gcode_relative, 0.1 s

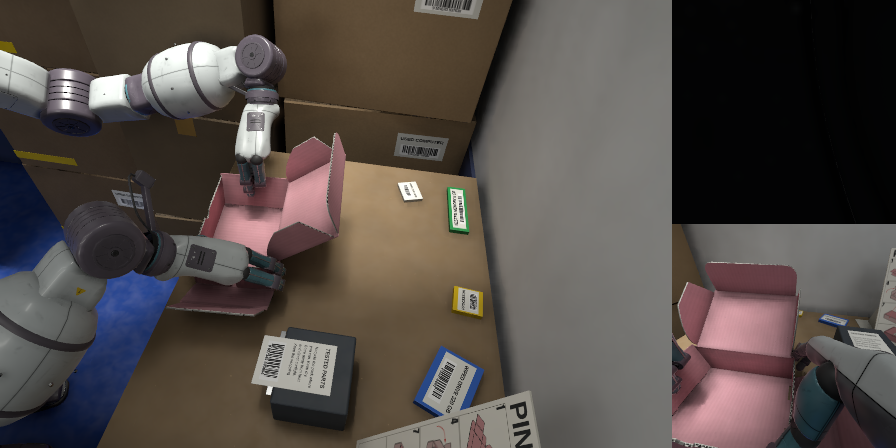R 739 -70 795, 13 47 -87, 93 -36 -6, 119, tips 26 -39 136, 31 141 146, 6 139 148. L 786 138 799, -1 -8 -100, 13 99 -8, 1, tips 25 -42 152, 30 -72 155, 9 -55 82. Base. Camera 808 -544 1415, 16 66 -74, 98 -18 5

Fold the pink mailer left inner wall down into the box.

T2 G91 G1 X0.0 Y0.0 Z0.0 A-0.2 B-0.1 C0.1 S0.0
